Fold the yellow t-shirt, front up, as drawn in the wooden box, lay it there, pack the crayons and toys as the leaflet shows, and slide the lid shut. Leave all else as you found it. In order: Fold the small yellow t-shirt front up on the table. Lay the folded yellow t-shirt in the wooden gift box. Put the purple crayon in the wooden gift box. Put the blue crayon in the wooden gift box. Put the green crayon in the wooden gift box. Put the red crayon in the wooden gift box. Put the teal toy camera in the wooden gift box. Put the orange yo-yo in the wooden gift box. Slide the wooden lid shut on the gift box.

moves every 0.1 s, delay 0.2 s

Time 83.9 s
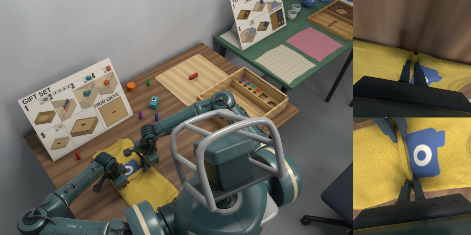C550 R466793421485598487436500577008e543711440 L445792404515598513436499577008e399724334

hold
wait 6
R501499500 L499499500
R501495500 L499494500
R500490500 L500489500
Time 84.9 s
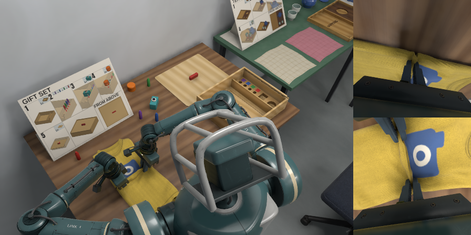C550 R466793421484598487436500577006e543711441 L445792404516598512436500577007e399724334

R500486500 L500486499
R500484500 L500484500
R500483501e501487499 L499483501
R500482501 L500482500
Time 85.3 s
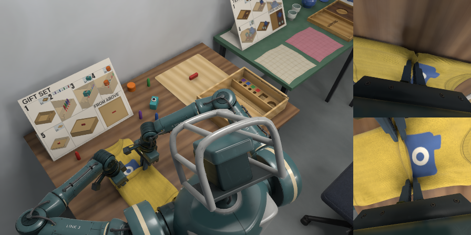C550 R466788421485598487436500577006e544709441 L445788404516598512436501577007e399723333

R500481500 L500481500
R500480500 L500480500e500489501
R500479500 L500479500
R500477500 L500478500500500501500
